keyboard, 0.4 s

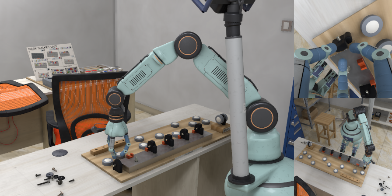R -117 655 1294, 0 100 0, 31 0 95, 28, tips 0 -22 147, 19 11 147, -19 10 147. Base. Camera 748, 0 30 95, 100 -2 0

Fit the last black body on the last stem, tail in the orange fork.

> f13
